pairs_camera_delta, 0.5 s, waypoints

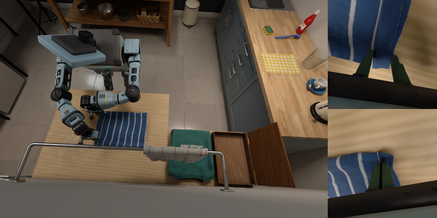R -485 230 1098, 12 55 82, -99 3 12, 2. L -492 39 1185, 9 41 91, -99 -1 11, 38. Base. Camera 1131, 4 -42 -91

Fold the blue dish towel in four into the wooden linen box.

R: position x=-3 y=-2 z=-2 rotation rx=-3.4 ry=+4.6 rz=-3.6 grip=-2 | L: position x=+3 y=+11 z=+3 rotation rx=-0.1 ry=-2.1 rz=+1.0 | base forward=+0 left=+0 turn_left=+0.0
